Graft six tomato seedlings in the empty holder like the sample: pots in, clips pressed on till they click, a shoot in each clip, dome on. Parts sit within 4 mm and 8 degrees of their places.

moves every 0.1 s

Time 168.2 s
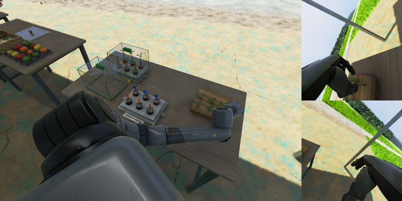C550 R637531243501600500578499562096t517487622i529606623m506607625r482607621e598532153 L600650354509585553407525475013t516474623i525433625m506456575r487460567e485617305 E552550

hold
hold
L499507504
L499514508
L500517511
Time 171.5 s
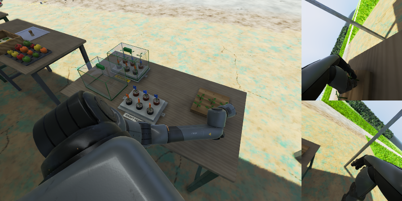C550 R637531243501600500578499562096t517487622i529606623m506607625r482607621e598532153 L600661360509585552407525475000t517464623i524447625m506456572r487460564e488616306 E552550

L499487500
L499482500
L499480500
L492477502
L483475504
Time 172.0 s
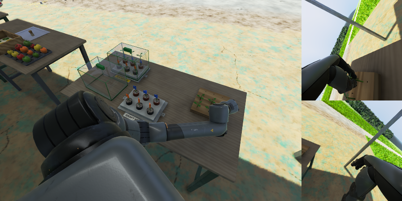C550 R637531243501600500578499562096t517487622i529606623m506607625r482607621e598532153 L599651360509585552407526475000t517464623i524448625m506456572r487460564e485616308 E552550

L469477507500499500500
L458480511500498500500
L451484513500497500500
L449488513500497500500
L449490513500497500500e455496502
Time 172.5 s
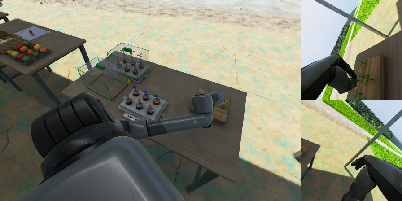C550 R637531243501600501578499562096t517487622i529606623m506607625r482607621e598532153 L577641366508585553408526472000t517464623i524448625m506456572r487460564e466617309 E552550

L450490513
L450491512500498500500
L449491512500497501500
L449491512500497501500
L449490513500498500500
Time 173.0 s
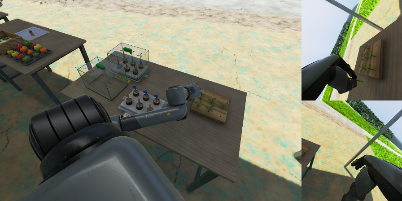C550 R637531243501600500578499562096t517487622i529606623m506607625r482607621e598532153 L552637372505585553409526468000t517464623i524448625m506456572r487460564e442612308 E552550

L449491513500498500500
L449491513500497500500
L449491512500497501500
L450491512500497501500
L453494512
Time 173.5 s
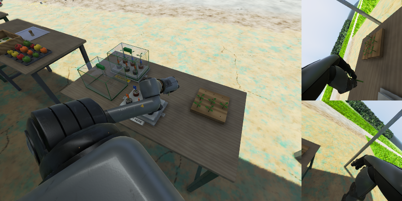C550 R637531243501600501578499562096t517487622i529606623m506607625r482607621e598532153 L522631379503585553410526464000t517464623i524448625m506456572r487460564e421601303 E552550

L458497511500498500500
L470502508
L482506504
L492505502
hold
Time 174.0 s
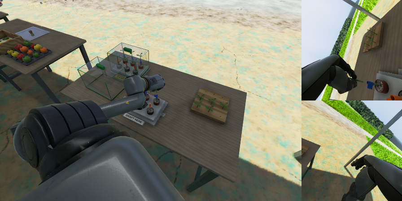C550 R637531243501600500578499562096t517487622i529606623m506607625r482607621e598532153 L508632383502585553411526463000t517464623i524448625m506456572r487460564e412594298 E552550

hold
hold
L501504499501499502500
L503508499502499504500
L504509499502500504500
